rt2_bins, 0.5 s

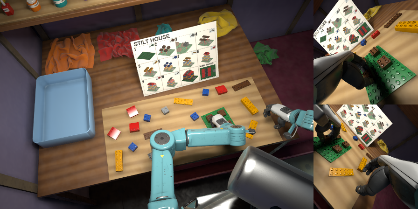R 425 -303 881, 0 0 -100, 98 18 0, 47, tips 15 15 124, 24 78 125, 6 78 125. L 464 -78 815, 1 -1 -100, -98 -20 -1, 25, tips 14 -26 124, 23 -66 125, 5 -66 124. Base. Camera 114 217 1851, 46 -4 -89, -20 -98 -7

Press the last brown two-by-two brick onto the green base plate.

0 128 128 128 128 128 128 128 128 128 128 128 128 128 128 128 128 128 128 137 128 128 128 181 124 159 141 129 112 133 128 114 134 128 128 128
